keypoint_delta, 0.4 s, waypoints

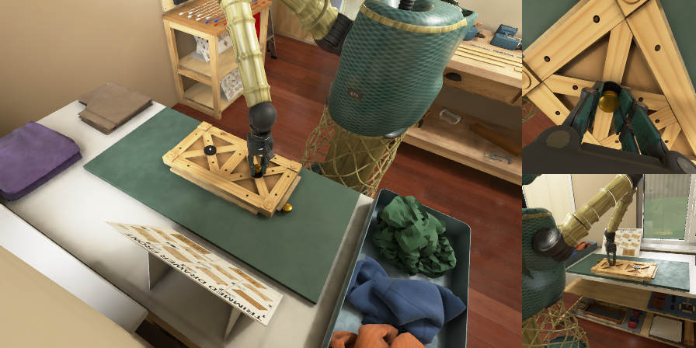R 39 740 666, 0 100 0, -98 0 -18, 29. Base. Camera 825, 5 76 65, 100 -7 0

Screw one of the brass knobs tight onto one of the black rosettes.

R500500500510500502489500499 B500500500
